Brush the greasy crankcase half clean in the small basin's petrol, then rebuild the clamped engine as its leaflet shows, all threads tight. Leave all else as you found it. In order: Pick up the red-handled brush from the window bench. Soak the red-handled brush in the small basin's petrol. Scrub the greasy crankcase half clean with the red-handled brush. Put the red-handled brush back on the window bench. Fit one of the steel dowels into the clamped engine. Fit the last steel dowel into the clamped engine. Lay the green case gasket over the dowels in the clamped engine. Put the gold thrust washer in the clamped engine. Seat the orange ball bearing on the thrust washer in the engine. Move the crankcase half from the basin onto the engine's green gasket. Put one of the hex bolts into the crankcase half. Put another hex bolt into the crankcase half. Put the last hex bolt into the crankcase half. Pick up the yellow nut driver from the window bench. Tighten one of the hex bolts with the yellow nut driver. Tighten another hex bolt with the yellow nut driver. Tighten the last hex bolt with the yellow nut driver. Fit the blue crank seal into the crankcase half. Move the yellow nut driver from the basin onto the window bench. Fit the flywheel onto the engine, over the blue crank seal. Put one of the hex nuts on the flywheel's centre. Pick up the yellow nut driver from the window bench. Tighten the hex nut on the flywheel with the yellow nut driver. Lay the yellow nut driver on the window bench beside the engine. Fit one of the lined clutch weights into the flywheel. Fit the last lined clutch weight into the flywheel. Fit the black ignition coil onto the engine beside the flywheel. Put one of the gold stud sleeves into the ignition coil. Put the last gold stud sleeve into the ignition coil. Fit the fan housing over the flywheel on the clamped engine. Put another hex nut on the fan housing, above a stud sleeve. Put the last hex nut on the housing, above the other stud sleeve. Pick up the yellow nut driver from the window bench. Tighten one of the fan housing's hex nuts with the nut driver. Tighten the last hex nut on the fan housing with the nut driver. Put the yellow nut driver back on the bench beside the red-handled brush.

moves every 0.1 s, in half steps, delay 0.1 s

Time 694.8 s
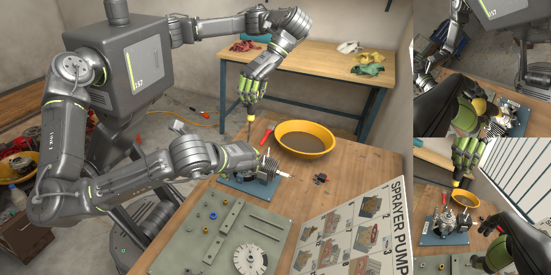C537 R519614372516594531583470547046t515516624i523577625m506577625r490540566l479539559e423605339 L533592425501600500592500540028t510476624i522435625m503432626r488441622l472438609e546559504

Lt504508500i499489500m501491499
Lt504504501l500489500
Lm501500500r500497500
Lm500501500
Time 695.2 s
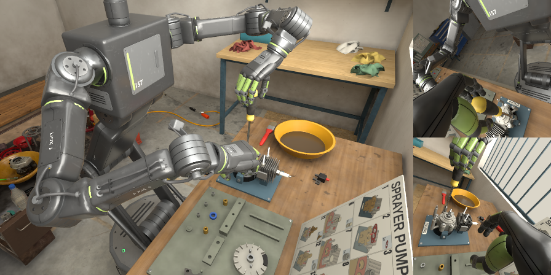C537 R519614372516594531583470547046t515516624i523577625m506577625r490540566l479539559e423605339 L533592425501600500592500540048t514485624i521423625m504422625r488422622l472423610e546559504

hold
L498498502500494500500
L498498502500484500500e499490514
L498498502500458500500
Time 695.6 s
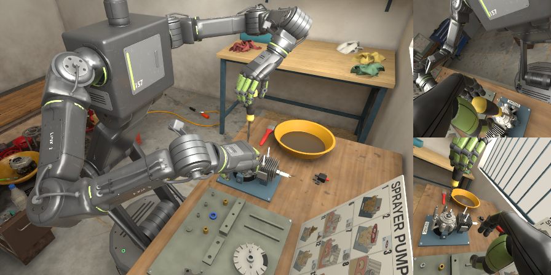C537 R519614372516594531583470547046t515516624i523577625m506577625r490540566l479539559e423605339 L533592425501600500591500542047t514484624i521423625m504423625r488422622l472420609e546559504

L498498504500432500500
L498498504500416498500
L498498504500408498500e487476565
L498498502498408500500
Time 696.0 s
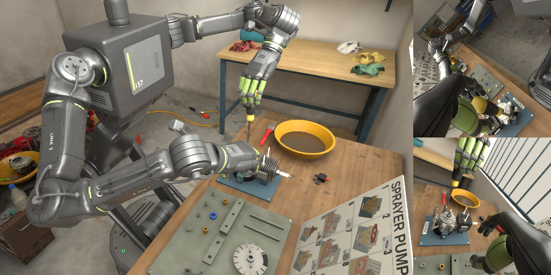C537 R519614372516594531583470547046t515516624i523577625m506577625r490540566l479539559e423605339 L533592425501600501562499578047t514484624i521423625m504423625r488422622l472420609e545556515

L498498500498412500500e482454538
L498498500500416502500
L498498502500418502500e485452507
L498498502500418500500
